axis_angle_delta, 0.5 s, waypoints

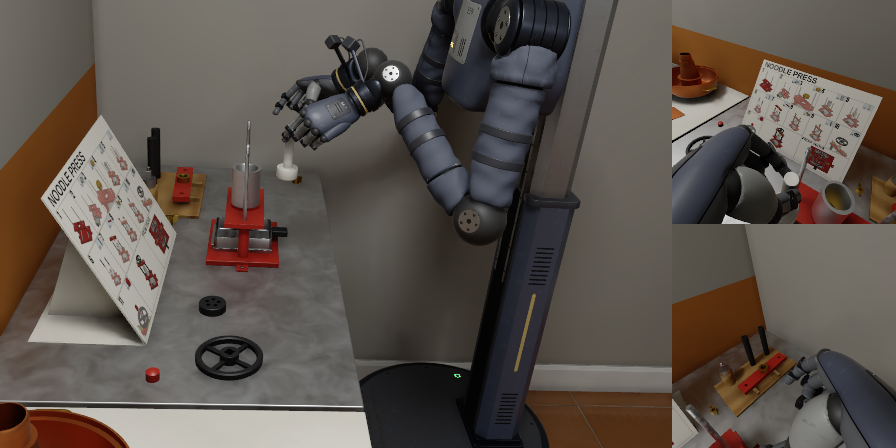R 445 -160 252, 60 30 -74, 45 -89 0, 50, tips 15 2 124, 15 91 126, 6 43 74, -9 40 65, -21 39 59. L 442 65 279, 51 -46 -73, -68 -74 -1, 4, tips 17 -34 124, 17 -61 125, 6 -45 63, -10 -43 56, -22 -42 51. Base. Camera 525 1421 738, -12 -90 -42, -99 9 9

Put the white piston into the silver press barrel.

right position: 0.0 0.0 0.0; gripper: 5.0; thumb: 0.0 0.0 0.0; index: 0.0 0.0 0.0; middle: 0.0 0.0 0.0; ring: 0.0 0.0 -0.1; little: 0.0 0.0 0.0
left position: 7.6 -6.7 0.4; rotation: -0.04 0.17 -0.98 1.9; gripper: 0.0; thumb: 0.3 -1.9 -0.7; index: 0.2 1.8 -0.7; middle: 0.0 0.0 0.1; ring: 0.0 0.0 0.0; little: 0.0 0.0 0.0
base: 0.0 0.0 0.0
